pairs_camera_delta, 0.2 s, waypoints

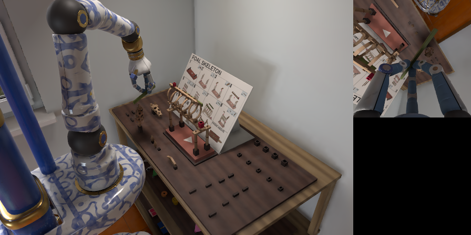R -124 -115 1158, 18 77 61, -78 -26 56, 3, tips 0 -12 147, 7 5 146, -7 4 146. Base. Camera 833, -6 -82 -57

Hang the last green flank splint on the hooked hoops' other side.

position x=+13 y=+4 z=-7 rotation rx=-1.6 ry=-7.5 rz=-6.2 grip=-3 thumb thumb_x=+0 thumb_y=+10 thumb_z=-4 index index_x=-4 index_y=-7 index_z=-4 middle middle_x=+4 middle_y=-6 middle_z=-3 | base forward=+0 left=+0 turn_left=+0.0
